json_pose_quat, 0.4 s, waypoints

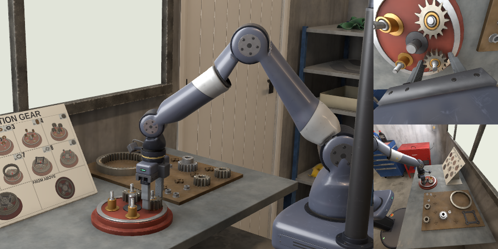R 494 251 53, 0 0 -100, 22 -98 0, 63. Base. Camera -532 1414 673, 60 -76 -25, -78 -62 2
{"arm": {"position": [0.494, 0.251, 0.053], "rotation": [0.000, -0.994, -0.111, -0.001], "gripper": 0.063}, "base": [0.000, 0.000, 0.000]}

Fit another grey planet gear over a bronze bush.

{"arm": {"position": [0.495, 0.243, 0.093], "rotation": [-0.001, -0.994, -0.106, -0.001]}}
